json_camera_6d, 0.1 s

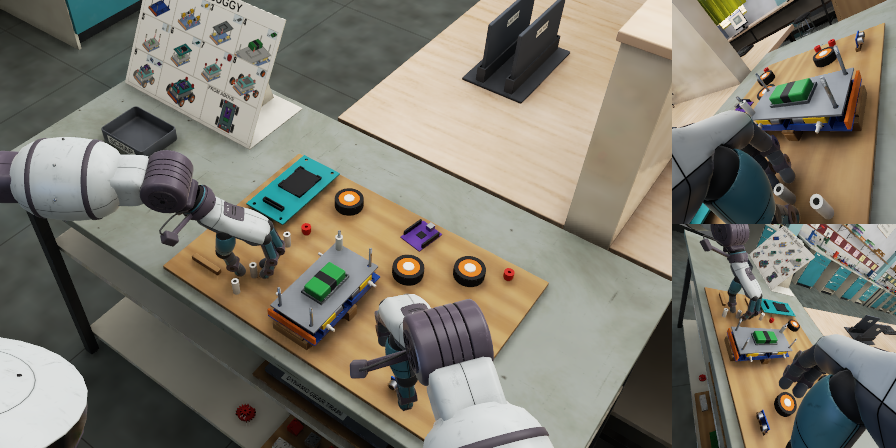R 90 201 1072, 1 69 72, -12 -72 68, 85, tips 21 6 153, 34 110 155, 9 111 155. L -160 83 1442, 5 68 73, -99 10 -3, 25, tips 21 -35 153, 34 -81 154, 9 -81 154. Base. Camera 1905, 0 -69 -72
{"right": {"position": [0.090, 0.201, 1.072], "rotation": [-0.993, 0.091, -0.075, -0.118, -0.719, 0.685], "gripper": 0.085, "thumb": [0.021, 0.006, 0.153], "index": [0.034, 0.110, 0.155], "middle": [0.009, 0.111, 0.155]}, "left": {"position": [-0.160, 0.083, 1.442], "rotation": [0.095, 0.723, -0.684, -0.994, 0.105, -0.028], "gripper": 0.025, "thumb": [0.021, -0.035, 0.153], "index": [0.034, -0.081, 0.154], "middle": [0.009, -0.081, 0.154]}, "base": [0.000, 0.000, 0.000]}

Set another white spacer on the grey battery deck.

{"right": {"position": [0.089, 0.201, 1.072], "rotation": [-0.993, 0.091, -0.075, -0.118, -0.719, 0.685], "gripper": 0.084, "thumb": [0.022, 0.006, 0.153], "index": [0.034, 0.111, 0.154], "middle": [0.009, 0.111, 0.154]}, "left": {"position": [-0.160, 0.082, 1.442], "rotation": [0.095, 0.723, -0.684, -0.994, 0.105, -0.027], "gripper": 0.019, "thumb": [0.021, -0.040, 0.153], "index": [0.034, -0.077, 0.154], "middle": [0.009, -0.077, 0.154]}, "base": [0.000, 0.000, 0.000]}
